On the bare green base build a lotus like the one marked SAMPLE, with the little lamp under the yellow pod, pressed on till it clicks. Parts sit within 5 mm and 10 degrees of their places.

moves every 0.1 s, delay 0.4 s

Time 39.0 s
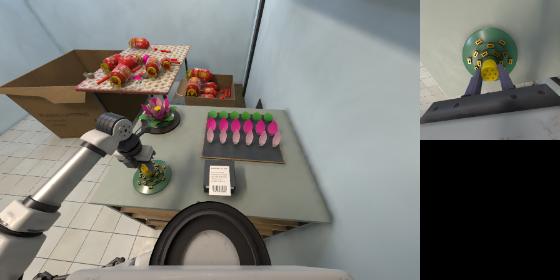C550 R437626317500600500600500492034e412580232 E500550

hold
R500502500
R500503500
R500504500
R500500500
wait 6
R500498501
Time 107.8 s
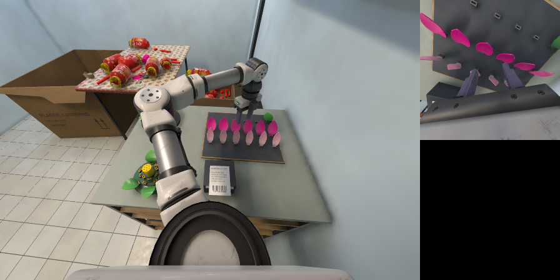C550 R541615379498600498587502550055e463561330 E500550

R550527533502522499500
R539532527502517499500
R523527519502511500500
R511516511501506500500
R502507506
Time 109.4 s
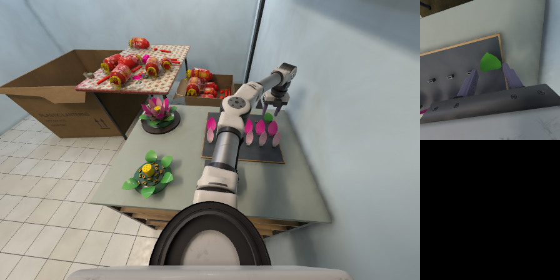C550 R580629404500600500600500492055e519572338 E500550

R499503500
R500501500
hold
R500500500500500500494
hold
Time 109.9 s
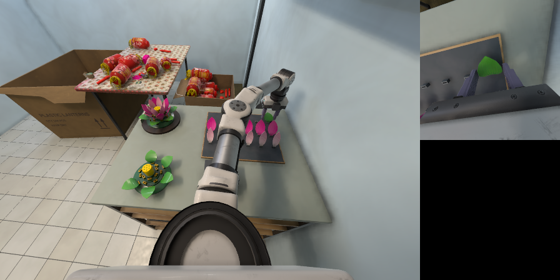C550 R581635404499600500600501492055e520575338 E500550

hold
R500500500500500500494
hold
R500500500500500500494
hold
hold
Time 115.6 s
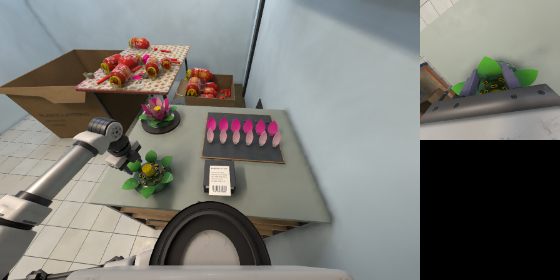C550 R420634323494600501533501594050e412574233 E500550

R500500500500500500510
R500500500500500500505
hold
hold
hold
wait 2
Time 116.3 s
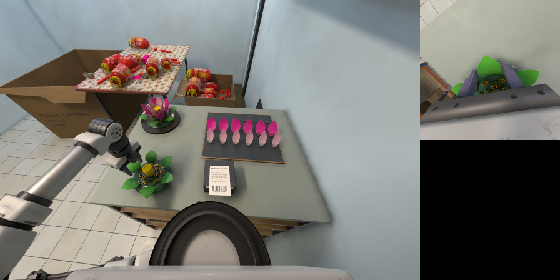C550 R420635323494600501533500594060e412574233 E500550

hold
R500494500e500501500
R501485501
R504471504500497500500
R510461508500493500500
R522462516500486499500
R533470524500480499497
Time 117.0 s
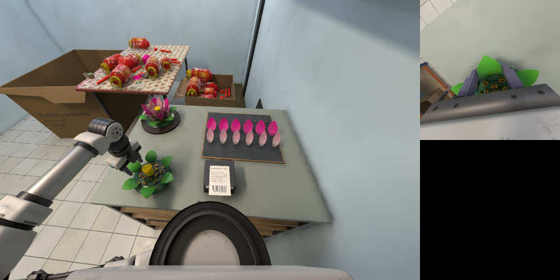C550 R420634323494600501533501594055e412574233 E500550

R543483533501473499500
R549493538501469498500
R552500539501466498500
R552501540501466498500
R552500540501466498500
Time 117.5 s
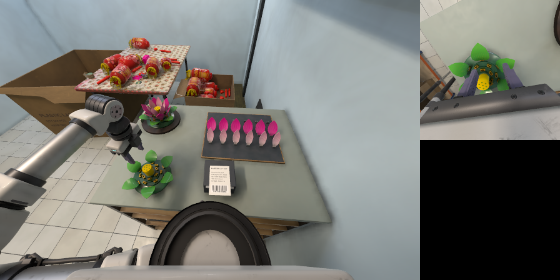C550 R428617330495600501515500599055e411565241 E500550

R551500540501466498500
R552500540501466498500
R552500539501466498500e523496554
R552499539501466499500e527497553
R551500540501466499500
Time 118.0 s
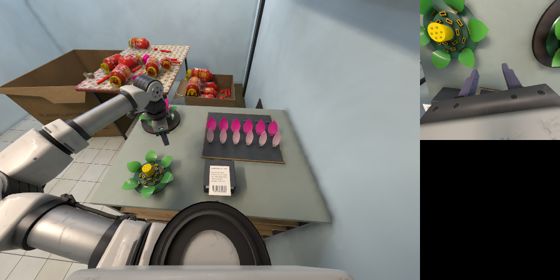C550 R454616350496600500458499591052e414559270 E500550

R551500540501466499500
R549502538501468498500
R542509532500473498500
R532516525500478499500
R520516516501486500500
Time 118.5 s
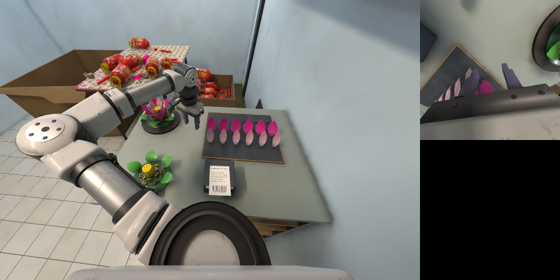C550 R480616371498600500414498551052e427556298 E500550

R509512508501493500500
R503506503
hold
hold
hold
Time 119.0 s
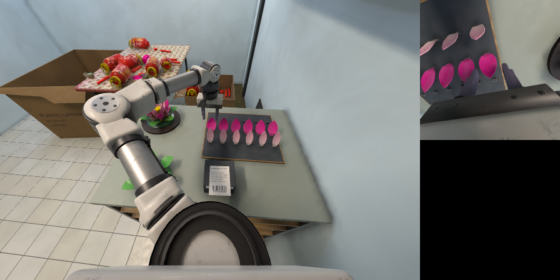C550 R499620385500600499401500511052e443557316 E500550

R499505500
R499511500499499501500
R499519499
R500522499
R500518499
R500510500
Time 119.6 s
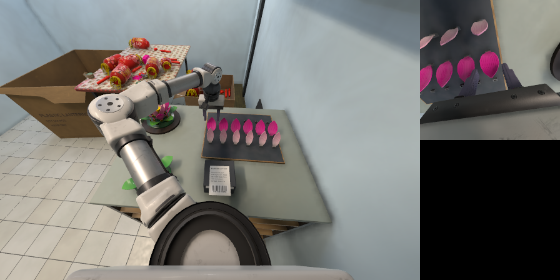C550 R500623387500600500400500508052e443558317 E500550

R500504501
hold
hold
R500500500500500500494
hold
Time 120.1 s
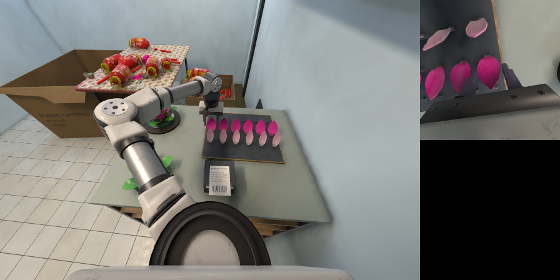C550 R500631386499600499400499507052e443562318 E500550

hold
hold
R500500500500500500494
hold
R500500500500500500494
hold
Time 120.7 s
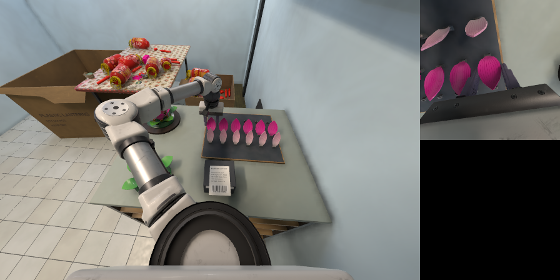C550 R500632386499600499400499507047e443562318 E500550

hold
R500494500
R499485499
R497472497
R494464494500501500500
R486467487500502500500
R476477478500503500500
R465489468500504500500
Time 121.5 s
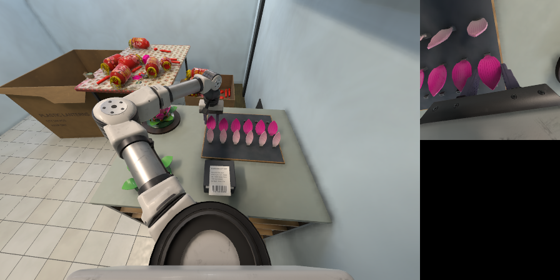C550 R500629386499600499400499507047e443561317 E500550

R457497461500505500500
R453500458501505500500
R452501457501505500500
R453501457500505499500
R453501457500505499500
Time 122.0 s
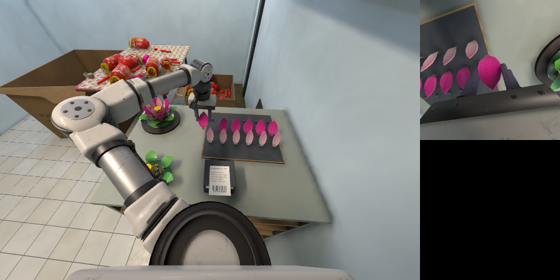C550 R488616376499600501401499512047e435553307 E500550

R452500457500505500500
R453501457500505500500
R456504460501505500500e487511442
R460508464501505500500e491514447
R467516471500504500500
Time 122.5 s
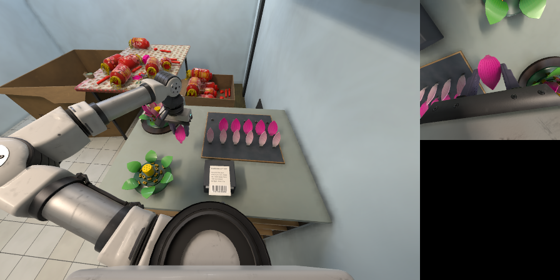C550 R464616353500600502402500521047e418554278 E500550

R476522479
R486520488500501500500
R493513494
R498506498
hold
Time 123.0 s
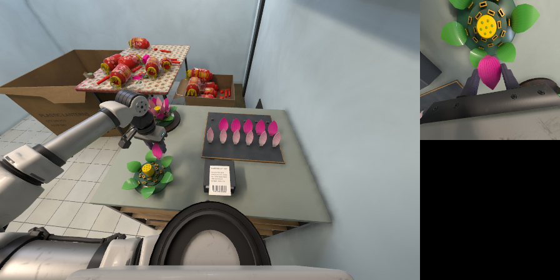C550 R444620335501600503404500529047e412559250 E500550

R500500500
hold
hold
R500501501
R499503502
R499504501
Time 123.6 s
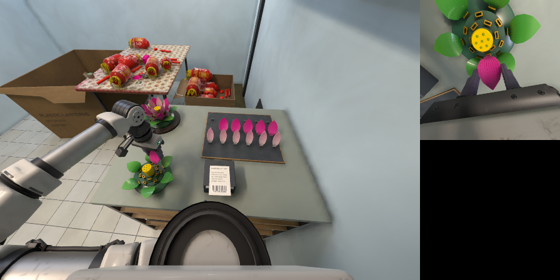C550 R442625332501600504404500529047e412562245 E500550

R500503500
R500504500
R500505500
R500499500
hold
hold
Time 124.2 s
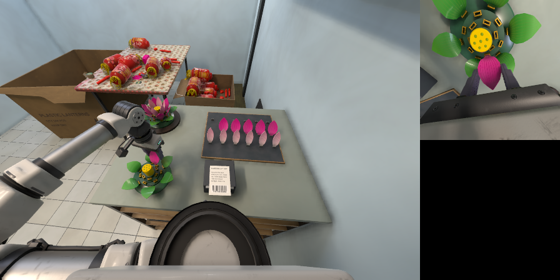C550 R442626333501600504404500529047e411563245 E500550

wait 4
R499502500
R499503500
R499504500
R500504500
R500505500
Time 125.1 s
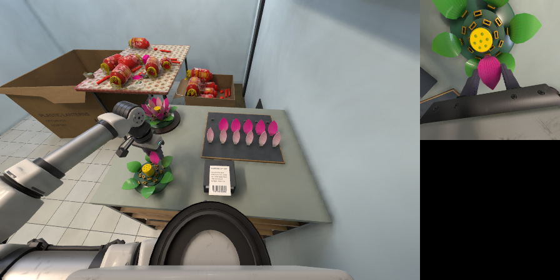C550 R442626333501600504404500529047e411563245 E500550

R499505500
hold
R499501500
hold
hold
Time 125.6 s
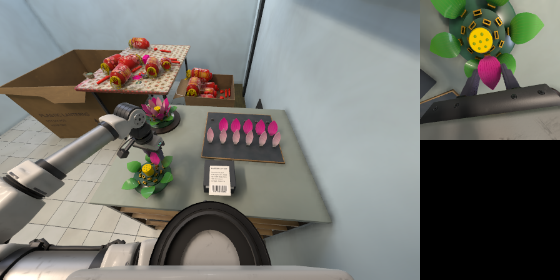C550 R442628333501600504404500529047e411564246 E500550

R499500500500501501510
R499500500500501501505
R499500500500500501500
hold
hold
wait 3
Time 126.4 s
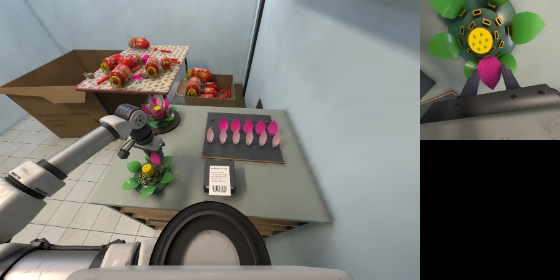C550 R442629333501600503404500529047e411564246 E500550

hold
hold
R500492500
R501483500
R501472500
R504467502
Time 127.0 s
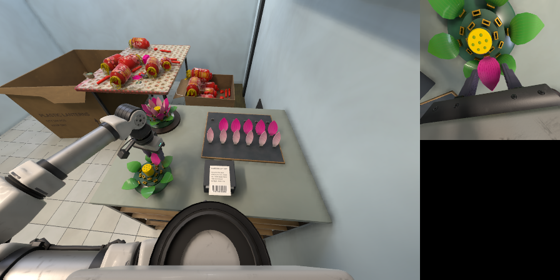C550 R441629333500600503404499529052e411564246 E500550

R513475509500499500500
R525489517499498500500
R540498527499497500500
R550500534499496500500
R556500538499495500500
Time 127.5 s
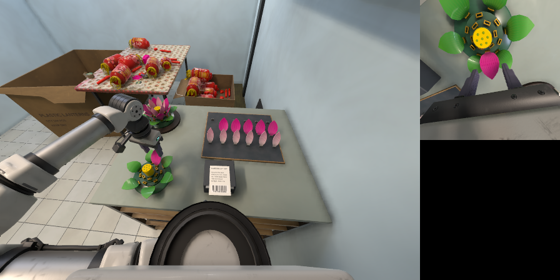C550 R442619333500600504404499529052e412559246 E500550

R558500540499495499500
R559500540500495499500
R559500540500495500500
R559500539500495500500
R558499540500495500500
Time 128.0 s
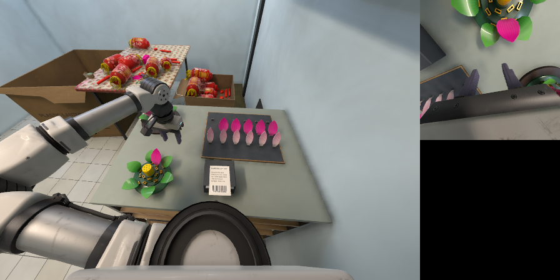C550 R462616347500600502403499524052e416554269 E500550

R557499540500495500500
R556501539500495500500
R550508534500496500500
R540515528500497500500e534514533
R525516518
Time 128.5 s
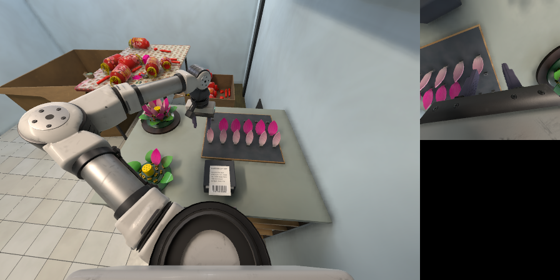C550 R492616368500600501401500515052e431551301 E500550

R512514510500499499500
R503508504
R500503501
R500500500501500500500
hold
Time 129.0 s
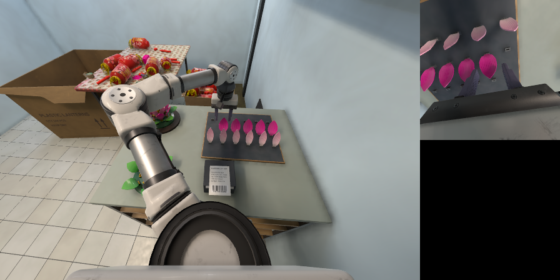C550 R515620384499600500400499508052e451555322 E500550

hold
R499505501500500501500
R498511501499500502500
R499519501
R499522501
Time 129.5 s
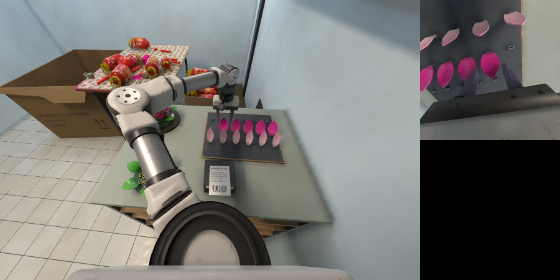C550 R516622385500600500400500508052e451556322 E500550

R500518500
R500511500
hold
hold
hold
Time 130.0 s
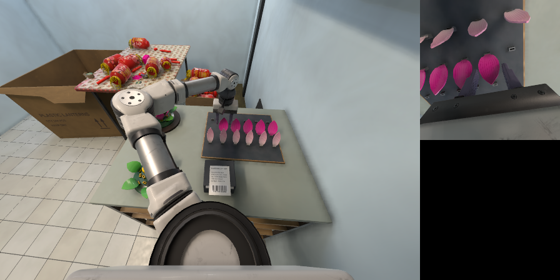C550 R516629385498600499400498508052e452559324 E500550

R500500500500500500494
hold
hold
hold
R500500500500500500494
hold
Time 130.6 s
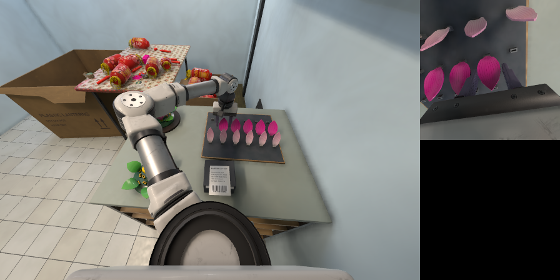C550 R516632385498600500400498508052e452561324 E500550

R500500500500500500494
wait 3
R500493500
R499484499
R498468498500501500500
R496456496500502500500
R489450488500507500500
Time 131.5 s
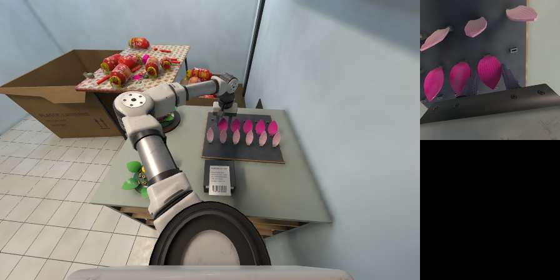C550 R516632385498600499400498508047e452561324 E500550

R479453478500512500500
R467468467500519499500
R459484459500523499500
R454496455500526499500
R453499453500527500500
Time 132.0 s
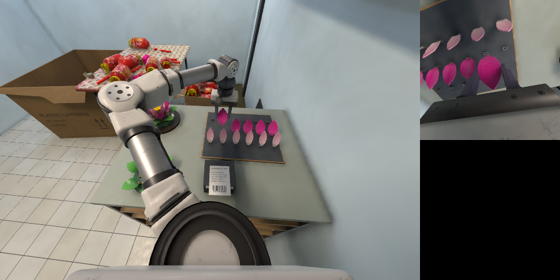C550 R513612382498600500401498514047e450552320 E500550

R452501452500527500500
R452501452500527500500
R452501453500527500500
R452501453500527500500
R453501453500527500500
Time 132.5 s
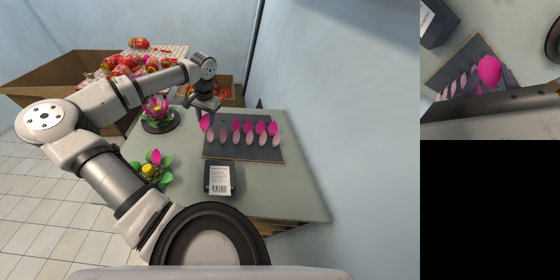C550 R491605361500600502416499554047e430550298 E500550

R454501454500527500500
R457501458500525500500
R463502464500521500500
R472505473500516500500e499510459
R481510482500511500500e502499469
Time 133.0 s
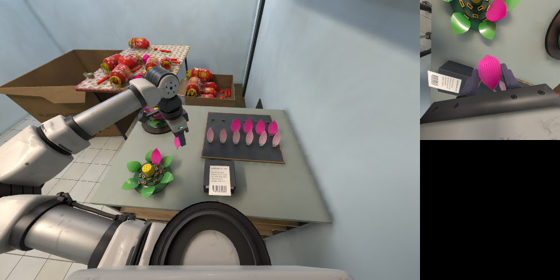C550 R468605336501600503450498586047e414558267 E500550

R490521490500506500500e501503480
R496532496e499513490
R499537499
R500535500
R500524500
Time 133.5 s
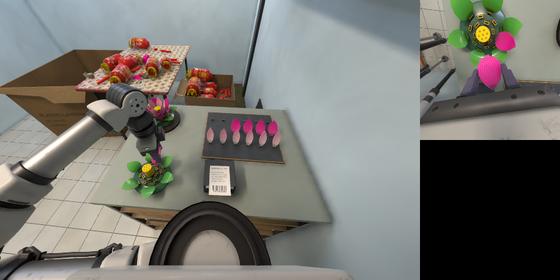C550 R453608322502600502477498597047e411565242 E500550

R500513500
R500505500
hold
hold
hold
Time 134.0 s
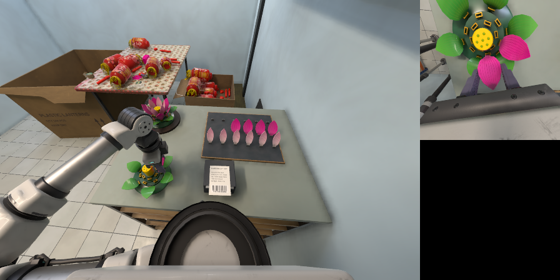C550 R452624321502600502478498598047e411572239 E500550

R500500501
R500501502
R500503502
R501503501
R501503500
R500503500
R499504500
